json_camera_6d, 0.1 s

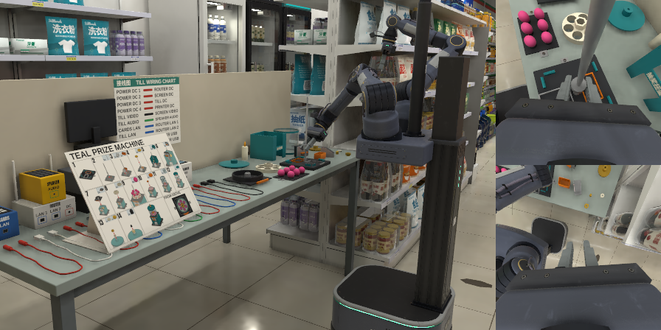R 678 -500 2396, -21 94 26, 25 -21 95, 19. L 283 -85 2337, -61 77 -21, -53 -19 82, 26. Base. Camera 518, 1 -98 -22
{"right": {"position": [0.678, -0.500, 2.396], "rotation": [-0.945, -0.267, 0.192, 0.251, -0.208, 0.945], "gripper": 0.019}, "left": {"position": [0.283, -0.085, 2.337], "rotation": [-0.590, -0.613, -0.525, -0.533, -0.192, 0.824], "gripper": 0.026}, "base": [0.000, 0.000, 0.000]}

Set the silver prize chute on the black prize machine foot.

{"right": {"position": [0.678, -0.500, 2.396], "rotation": [-0.944, -0.267, 0.192, 0.251, -0.208, 0.945], "gripper": 0.019}, "left": {"position": [0.283, -0.085, 2.338], "rotation": [-0.651, -0.631, -0.422, -0.387, -0.203, 0.900], "gripper": 0.000}, "base": [0.000, 0.000, 0.000]}
